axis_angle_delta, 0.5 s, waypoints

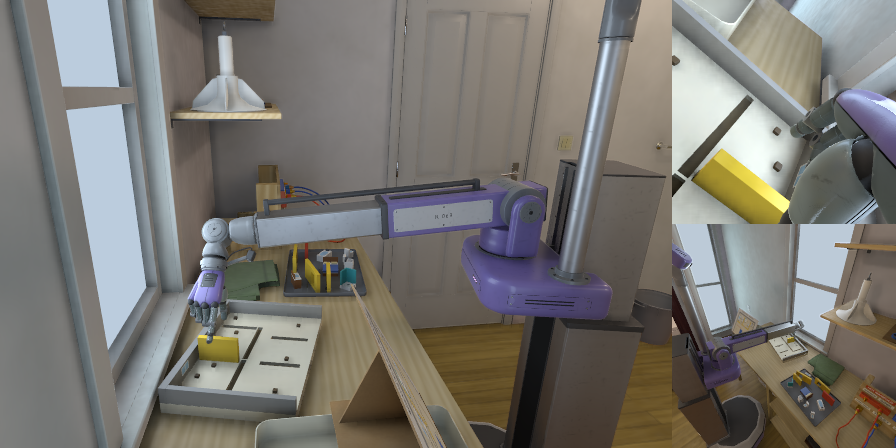R 783 255 920, -2 1 -100, -5 100 1, 65, tips 15 -10 122, 15 103 118, 6 36 87, -9 31 78, -18 32 70. Base. Camera 424 1119 1471, 8 -95 -30, -100 -9 1

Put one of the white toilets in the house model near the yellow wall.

position: -3.3 -9.7 0.4; rotation: 0.01 0.22 -0.97 13.8; gripper: 4.0; thumb: 0.0 1.8 0.0; index: 0.0 -1.8 0.4; middle: 0.0 0.0 -0.1; ring: 0.0 -0.1 -0.1; little: 0.0 0.0 0.1
base: 0.0 0.0 0.0
